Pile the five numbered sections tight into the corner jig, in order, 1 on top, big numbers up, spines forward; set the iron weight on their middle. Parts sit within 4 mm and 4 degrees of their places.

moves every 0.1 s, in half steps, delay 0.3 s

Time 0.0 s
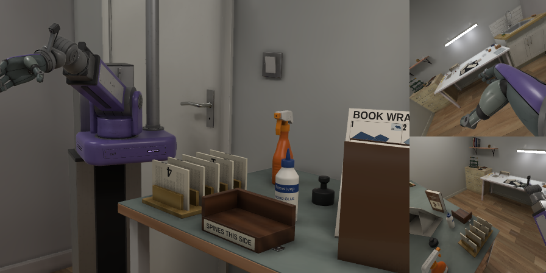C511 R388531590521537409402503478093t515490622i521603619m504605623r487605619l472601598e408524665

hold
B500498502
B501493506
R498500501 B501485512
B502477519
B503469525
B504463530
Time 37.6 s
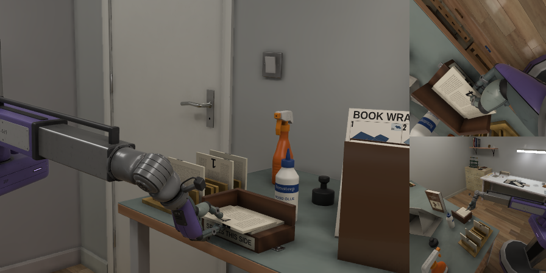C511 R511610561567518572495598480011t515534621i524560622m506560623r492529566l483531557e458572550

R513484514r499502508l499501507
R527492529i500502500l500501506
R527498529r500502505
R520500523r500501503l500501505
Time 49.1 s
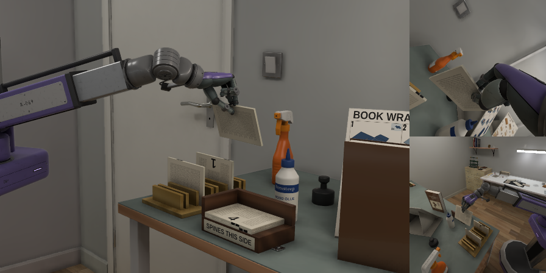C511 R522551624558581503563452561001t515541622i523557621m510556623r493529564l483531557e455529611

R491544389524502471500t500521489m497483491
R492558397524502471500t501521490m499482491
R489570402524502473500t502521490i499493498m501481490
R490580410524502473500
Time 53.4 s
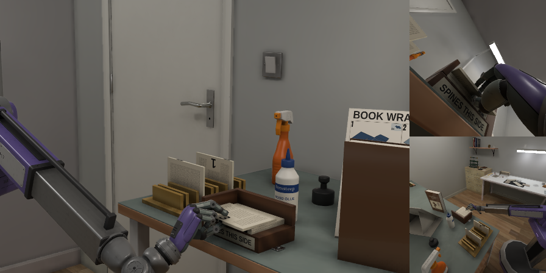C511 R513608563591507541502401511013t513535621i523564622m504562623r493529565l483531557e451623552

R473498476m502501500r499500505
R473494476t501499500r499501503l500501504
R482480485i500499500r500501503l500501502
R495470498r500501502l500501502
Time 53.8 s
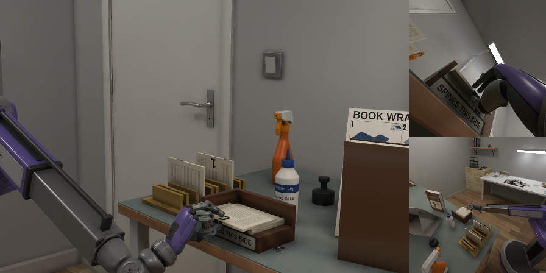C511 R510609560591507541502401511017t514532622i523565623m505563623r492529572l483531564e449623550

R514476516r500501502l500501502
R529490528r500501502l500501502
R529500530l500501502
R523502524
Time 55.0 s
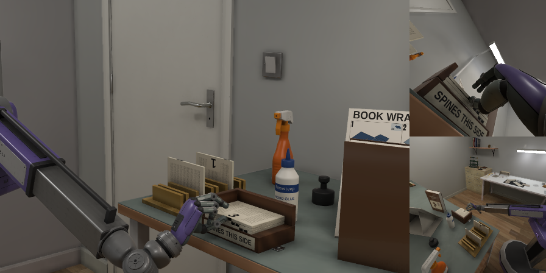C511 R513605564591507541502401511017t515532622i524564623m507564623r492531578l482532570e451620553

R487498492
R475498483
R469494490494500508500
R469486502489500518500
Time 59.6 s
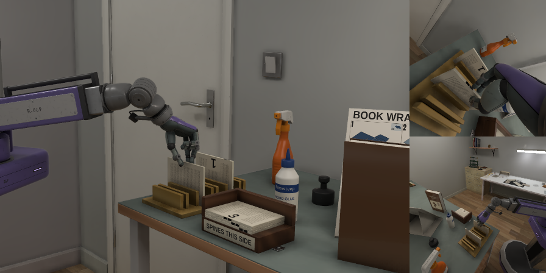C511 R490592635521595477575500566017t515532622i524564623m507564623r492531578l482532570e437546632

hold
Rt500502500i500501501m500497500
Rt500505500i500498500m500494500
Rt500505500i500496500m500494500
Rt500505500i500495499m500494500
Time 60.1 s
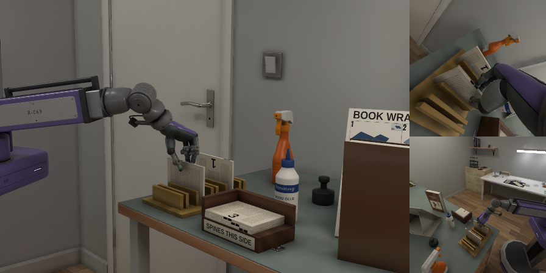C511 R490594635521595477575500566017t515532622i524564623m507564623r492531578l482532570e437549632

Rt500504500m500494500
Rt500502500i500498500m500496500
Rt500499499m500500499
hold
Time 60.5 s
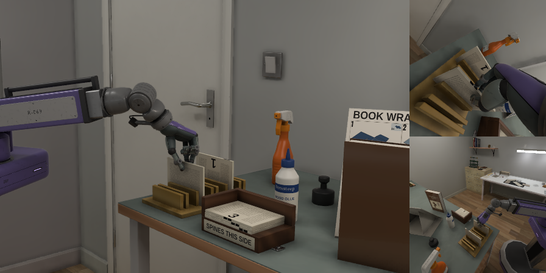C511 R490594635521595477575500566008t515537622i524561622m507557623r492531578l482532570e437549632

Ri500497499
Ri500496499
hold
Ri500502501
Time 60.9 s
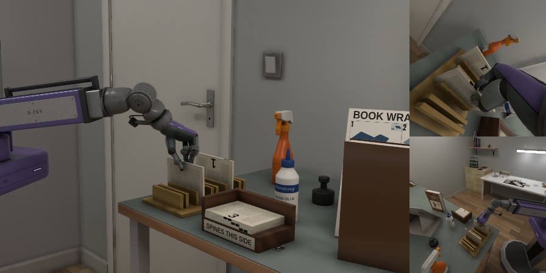C511 R490594635521595477575500566007t515536622i524559622m507556623r492531578l482532570e437549632

Ri500501500
Ri500497499
Ri500497499
Ri500503501
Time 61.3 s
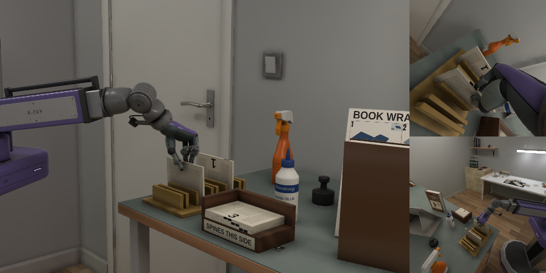C511 R490594635521595477575500566006t515535622i524556622m507556623r492531578l482532570e437549632

Rt501506499i499506502m499497499
Rt502516494i499499499m499492496r500499497l501499497
Rt503524489i498491497m499486493r500499496l501499496
Rt503523489i498490497m499485493r500499496l502499496
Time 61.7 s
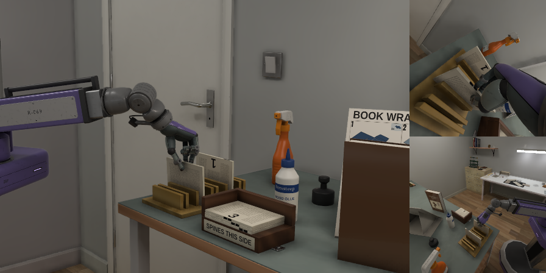C511 R490594635521595477575500566006t515535622i524556621m507556623r492531578l482532570e437549632

R498496501i499492498m498485492r500499496l502500496
R498482501m496485492r500499496l501500496
R497460499r500499496l501499496
R497430499r500499496l500499496
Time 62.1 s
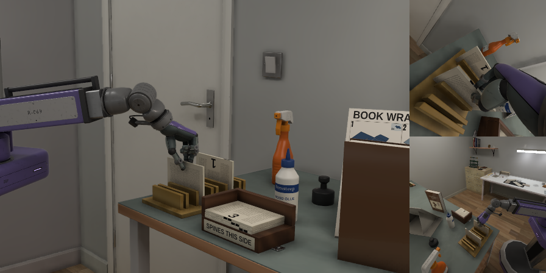C511 R490594635521595477575500566002t516540621i523557621m509555623r492530575l483531566e437549632

R497414499r500499496l500500496
R499438498r500499496
R499476498r500499496l500500498
hold
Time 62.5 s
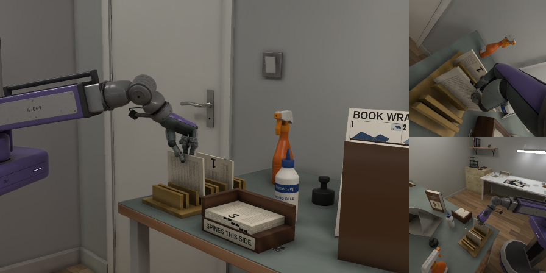C511 R490586635521595477575500566001t515539621i523556621m505555623r492529570l484530561e437543632

hold
R497476499t502523489r500501498l501500499
R499452496502500499500
R502448482510500492500
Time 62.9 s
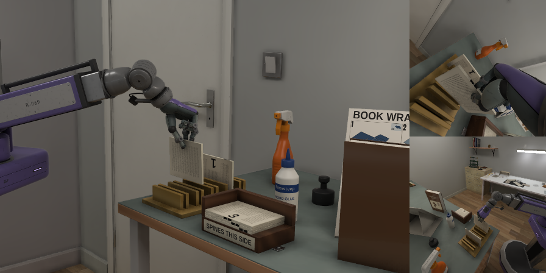C511 R490579635521595477575500566001t515539621i523556622m505555622r492528566l483531558e437536632

R506456468519500483500r499501498
R511464452526500476500
R513472440529502473500
R518480428531502472500
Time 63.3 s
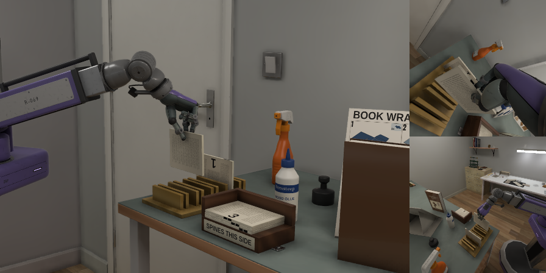C511 R490571634523595479575497566001t515539621i523556622m505555623r492528565l484531556e437531629

R521488421529500473500
R525494413528500471500
R526502409527502469500
R525510407528504471500
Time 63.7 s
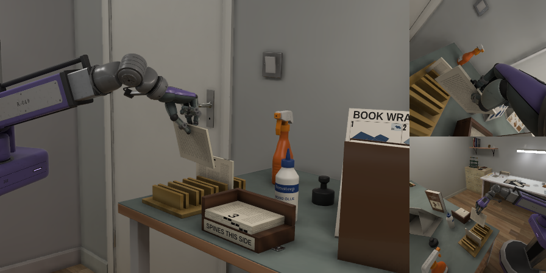C511 R494565623539592498572470562001t515539621i523556622m505555622r492529565l483531556e434534614

R527514406528504471500
R528520404527504469500
R527526406527504469500
R525534407527504469500t501522489r500500498l500500501
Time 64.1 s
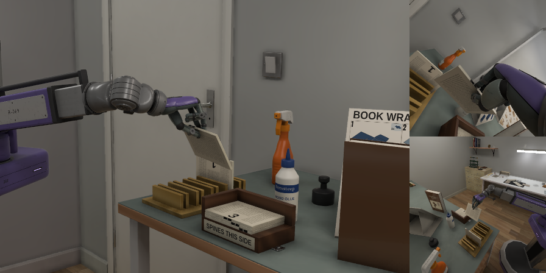C511 R500565605557580516564444553001t515539621i523556622m505555622r492529565l483531556e435544593

R524538411527504469500
R524544418527504469500
R521548425526504470500
R517554433526504470500
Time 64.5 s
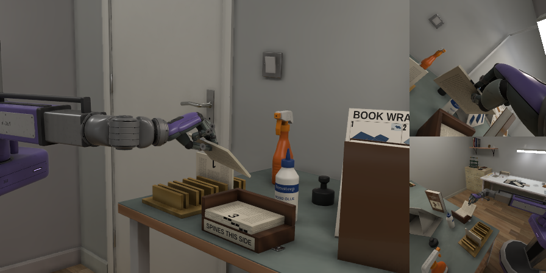C511 R507570586573561529550422538001t515539621i523556622m505555622r492529564l483531556e439561574

R513560440523504469500
R510566450521504469500
R506570462517504471500
R499562479511502477500
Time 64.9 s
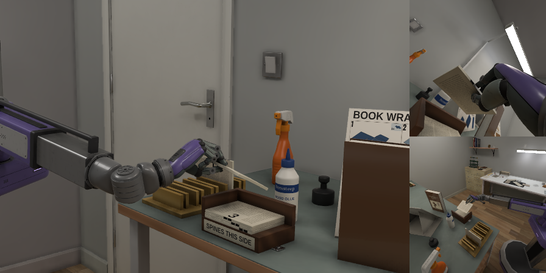C511 R512579570585537537532407520001t515539621i523556622m505555623r492529564l483531556e444583559

R495548491505498484500
R495532498503498490500
R497520499502498495500
R498506501
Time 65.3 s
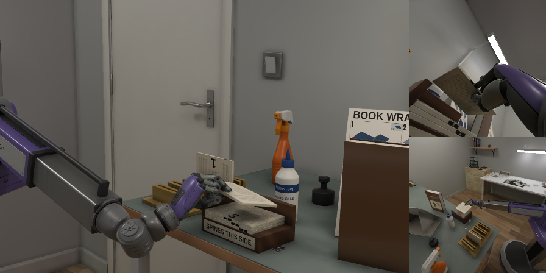C511 R514593561591514538512401507001t515539621i523556622m505555623r492529564l483531556e449606553

hold
hold
R498498501
hold
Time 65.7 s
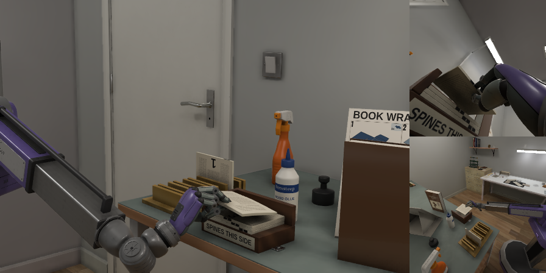C511 R514598561591508540507400505001t515539621i523556622m505555623r492529564l483531556e450613552

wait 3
Rt500522489i498492497m500485492
hold
R499496503m499486493
Rm497488494
R498498501
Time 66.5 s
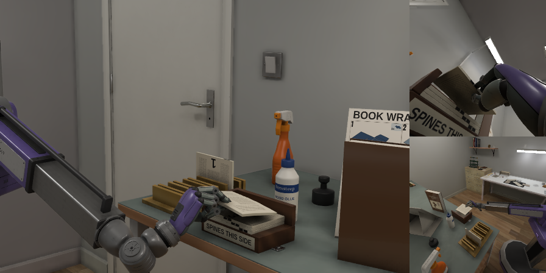C511 R514598561591509540507400505001t515539621i523556622m506555623r492529564l483531556e450613552

R498502501499500498500m497487493
R499512503496502495500
R499524504494502494500m498485492
R498532507494502496500t501521490m500484491
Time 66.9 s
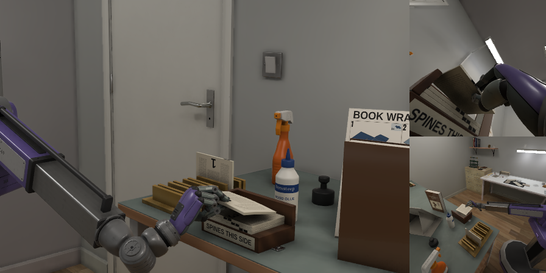C511 R514598561591509540507400505001t515540621i522557621m508555623r492529564l483531556e450613553

R498530507
R498522507i500492498m497487493
R496516506t500516493i500494499m499489495r500500499
Rt500506498i500498499m500496498
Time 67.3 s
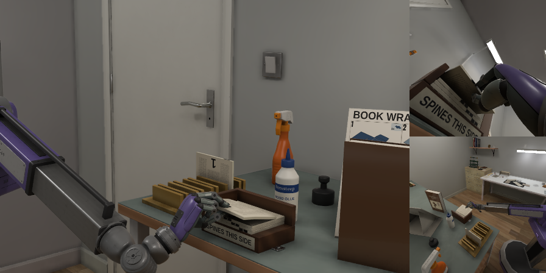C511 R514602562592507538504400508001t515540621i522556621m508555623r492529564l483531556e451618553

Rt500499500i499500500m499500500r499500500l500500499
Ri499501500m500501500r499500500l500500499
Ri500502500r500500499l500500501
Rt500500499i500503500m500501499r501500500l500500501
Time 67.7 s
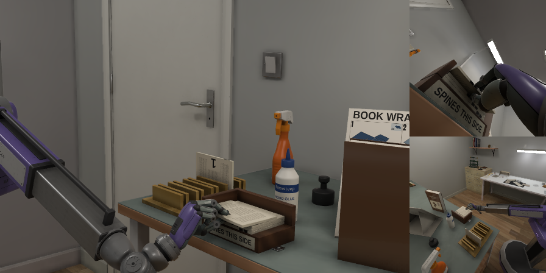C511 R514606562592507538504400509002t515539621i523557622m507556623r492529564l483531556e450621554

Rt500498499i500503499m500503499
Rt500496500i500503500m500504500
Rt500497500i500501500m500503500
Rt500499500i500499500m500501500
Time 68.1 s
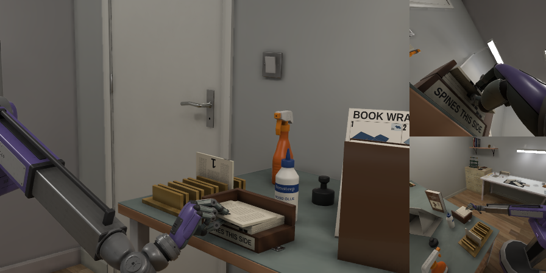C511 R513606563592507538504400509006t515537621i522559622m507557623r492529564l482531556e450621554

R497498499i500498500
R486500490i500497500
R474500481i500497500
R469498477t500498500i500499500m500502500r499500503l500500502
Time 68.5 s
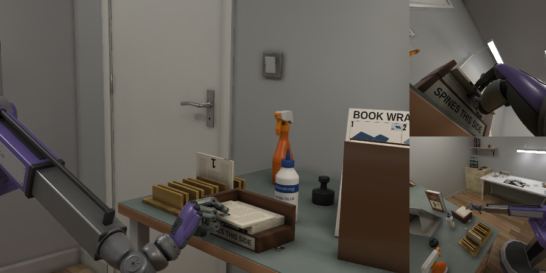C511 R513606563592507538504400509012t515534621i522561622m507561623r493529564l482531556e450621554

R471494476t500498501i501503501m500503500r499499505l500500508
R480480486i501504501m499502500r499501508l501500508
R496470499t500499501i501504501m499501500l500501508
R514478516r500501504
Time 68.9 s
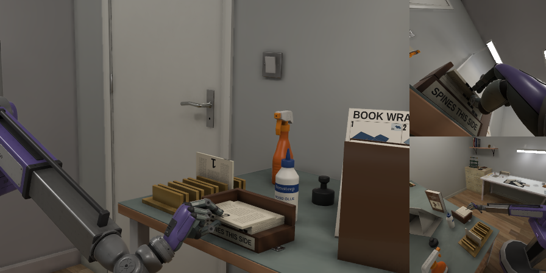C511 R510607559592507538504400509011t515534621i522558622m507561623r492528565l482531557e447621551

R529494530r500501503
R532500531i500501500r500501503l500501502
R523500524l500501502
R510500516r500501502l500501502
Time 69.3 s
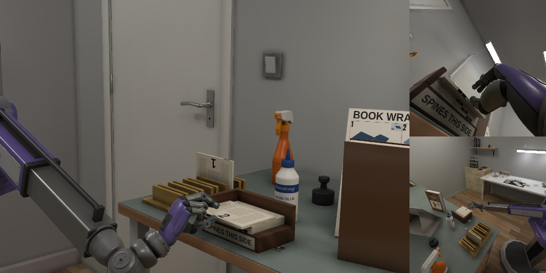C511 R509603559592507538504400509016t514532622i523563623m506563623r492529574l482531566e446618550

R501500508l500501503
R498500505
R497498503t502499500
R497498503
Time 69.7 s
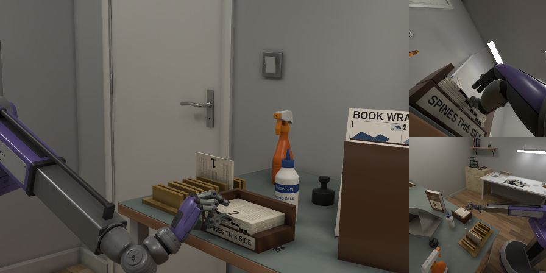C511 R514603564592507538504400509017t514532622i523563623m506563623r492531577l482532568e450618555

hold
hold
hold
R489498491t499500500
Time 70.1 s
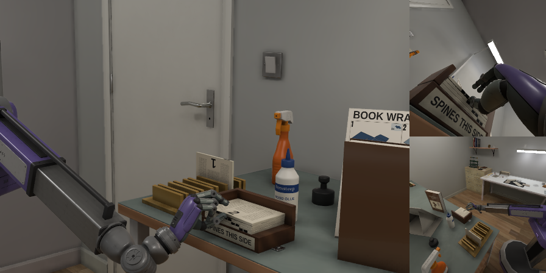C511 R513603564592507538504400509017t515531622i523563623m506563623r492531578l482532570e450618555

R478496484498498501500
R472484497491496511500
R471468521483494523500
R471452546479494531500
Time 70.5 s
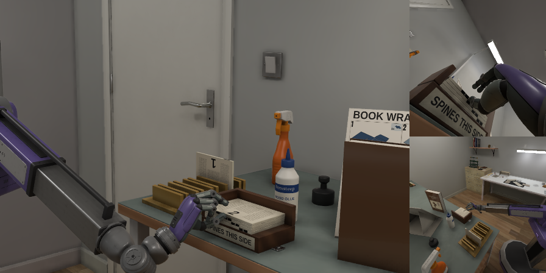C511 R513603564592507538504400509018t515531622i523563623m506563623r492531578l482532570e449618555

R473444562478494533500
R477442580478494533500
R481444591477494531500
R487448604477494531500
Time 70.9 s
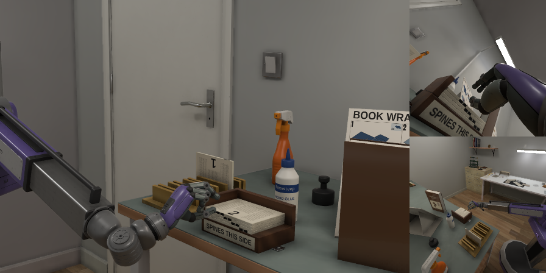C511 R507598567589524540517403519018t515531622i523563623m506563623r492531578l482532570e442606556

R491454609477494531500
R496460611477494531500
R501466614475494532500
R506472614475494532500
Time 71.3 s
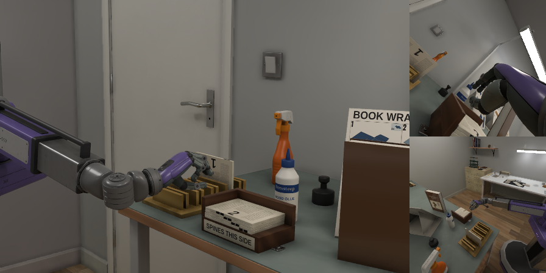C511 R503588586578550537538415536018t515531622i523563623m506563623r492531578l482532570e437582571

R509480611474496530500
R513486610474496530500
R515492605474498530500
R517496598474500528500
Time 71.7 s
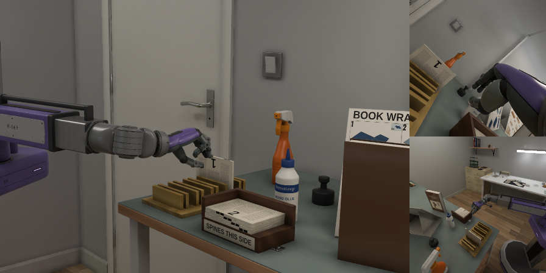C511 R503582609562573528554434551018t515531622i523563623m506563623r492531578l482532570e438563592

R515500592472500529500
R515502581471502527500
R515504573472504524500
R514506565474504524500
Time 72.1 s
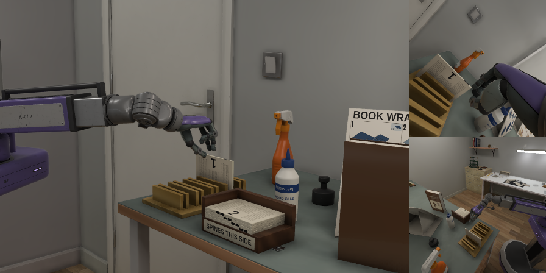C511 R505581631544589513566458563018t515531622i523563623m506563623r492531578l482532570e444550614

R513506555477504520500
R509506539482502515500
R504504524487502511500
R503502514492502507500
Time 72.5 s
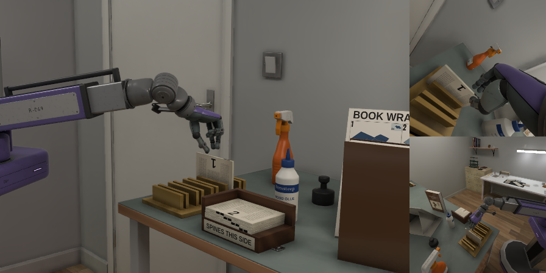C511 R508583647526596493573485567018t515531622i523563623m506563623r492531578l482532570e453542633

R501500508495502504500
hold
hold
hold
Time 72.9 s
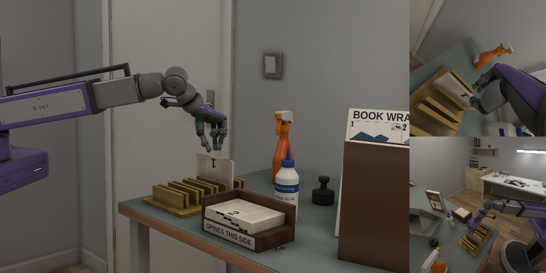C511 R510584653517597483575499566018t515531622i523563623m506563623r492531578l482532570e458540643

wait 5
R497498497
hold
hold
hold
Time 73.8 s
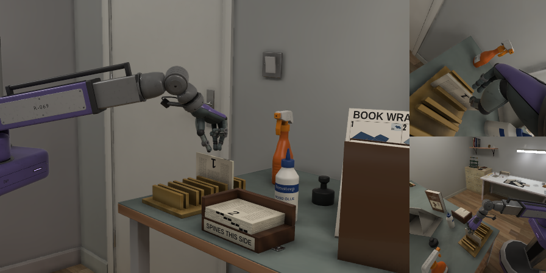C511 R510584653516597482575500566018t515531622i523563623m506563623r492531578l482532570e459540644

R501520497
R501542497
R501544497
R499534498
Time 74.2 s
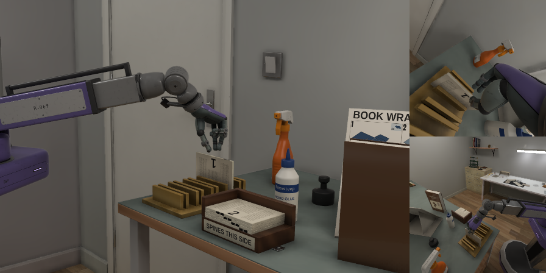C511 R510585653516597482575500566018t515531622i523563623m506563623r492531578l482532570e458540644

R497520499
R497510499
hold
hold
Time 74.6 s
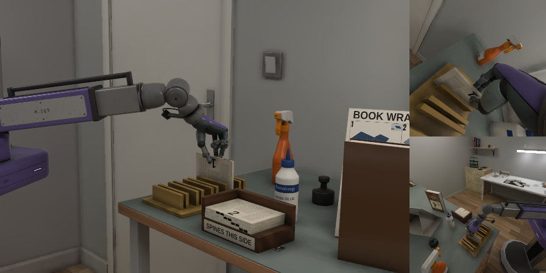C511 R510593653516597482575500566018t515531622i523563623m506563623r492531578l482532570e459547644

Rt500502500i500499500m500498500
Rt500505500i500496499m500495500
hold
Rt500504500m500495500
Rt500504500m500495500
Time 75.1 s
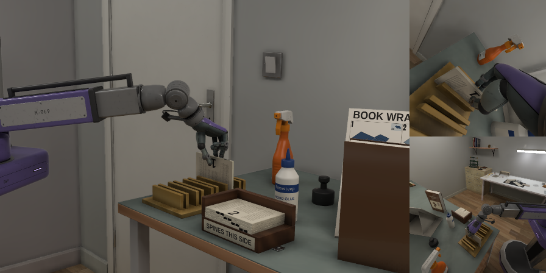C511 R510594653516597482575500566016t515532622i523563623m506562623r492531578l482532570e459548644

Rt500504500m500495500
Rt500499500m500499500
Ri500501501
Ri501502501
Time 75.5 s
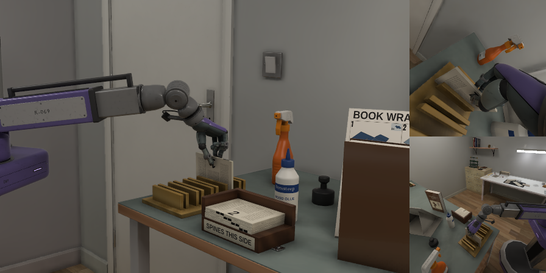C511 R510594653516597482575500566006t515537622i523559622m506556623r492531578l482532570e459548644

Rt501512496i500501500m500494497r500500498l501500499
Rt503521491i499494498m499489495r500499496l501499497
Rt504527487i498490496m499485492r500499496l502499496
R497494499t503524489m498484492r500499496l502499496
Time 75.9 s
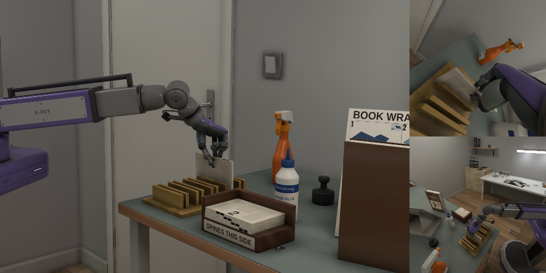C511 R510594653516597482575500566008t515536622i524561623m506556623r492531578l482532570e459548644

R497480499t503523489i499494498m498483491r500499496l502500496
R497460499r500499496l501499496
R496430499r500499496l501499496
R497412499r500499496l500499496
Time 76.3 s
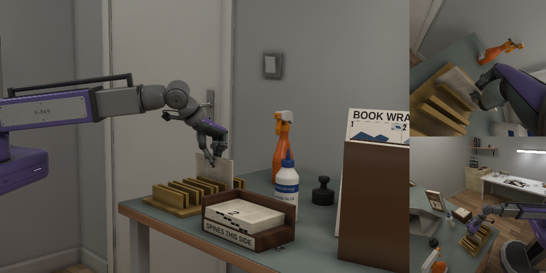C511 R511594653516597482575500566001t516540621i523557621m510556623r492530574l483531565e459548644

R497436499r500499496
R497476497r500499496l500500498
Rt502522489i499492498m500485492r500500496l500501498
hold
